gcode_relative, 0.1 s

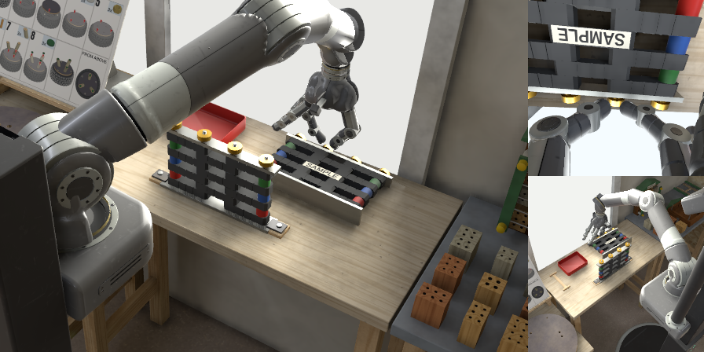R 772 -67 896, 5 0 -100, -6 100 0, 11, tips 0 -19 174, 30 115 165, 0 15 176, -30 110 168. Base. Camera -553 -716 1975, 66 40 -63, 56 -83 6

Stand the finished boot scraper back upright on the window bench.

G91 G1 X0.0 Y0.0 Z0.0 A0.0 B0.0 C0.0 S21.3
M100 (index) 0.0 -1.2 1.0
M100 (ring) 0.0 6.6 -4.5
